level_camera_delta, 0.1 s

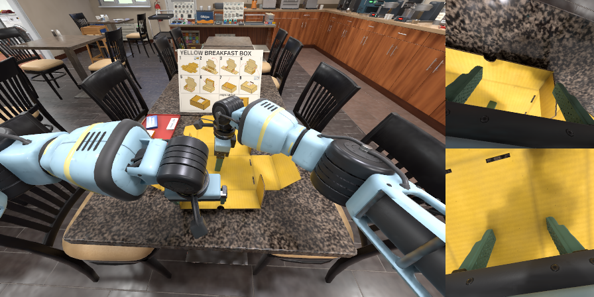R -18 445 407, -16 99 0, -2 0 100, 80. L -61 396 214, -1 97 24, -100 0 -1, 110. Base. Head 0 44. Camera 1221, 0 69 72, 100 0 0

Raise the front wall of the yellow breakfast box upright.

R501508500501500500501 L500486522507500500500 B500500500
